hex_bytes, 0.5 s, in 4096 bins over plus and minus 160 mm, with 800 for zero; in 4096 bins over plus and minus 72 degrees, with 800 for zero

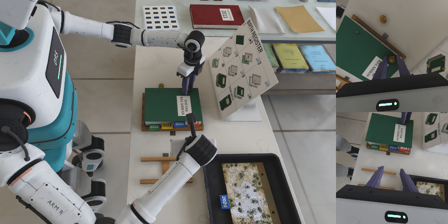R 97 732 379, -2 87 50, 100 0 4, 60. L 124 786 692, 1 100 0, 65 -1 76, 33. Base. Camera 1656, 4 81 58, 100 -5 0

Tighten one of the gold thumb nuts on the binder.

80080080080080080088D8008008007FF8017F8FFF800800800
